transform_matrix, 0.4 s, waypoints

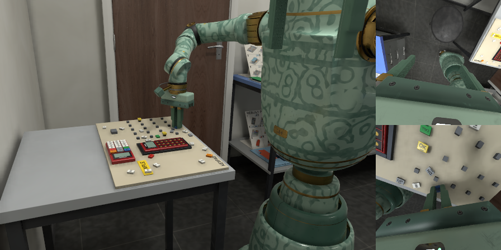R 368 -300 23, 0 0 -100, 61 -79 0, 11. L 431 344 350, 0 0 -100, 0 -100 0, 110. Base. Camera 720 652 372, -36 -87 -33, -93 38 2
right matrix: 0.795 0.607 0.002 0.368 0.607 -0.795 -0.001 -0.300 0.001 0.002 -1.000 0.023; gripper: 0.011
left matrix: 1.000 0.001 -0.002 0.431 0.001 -1.000 0.000 0.344 -0.002 0.000 -1.000 0.350; gripper: 0.110
base: 0.000 0.000 0.000

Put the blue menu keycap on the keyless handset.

right matrix: 0.798 0.602 0.001 0.372 0.602 -0.798 0.000 -0.291 0.000 0.000 -1.000 0.043; gripper: 0.009
left matrix: 1.000 0.001 0.000 0.431 0.001 -1.000 0.001 0.345 0.000 -0.001 -1.000 0.349
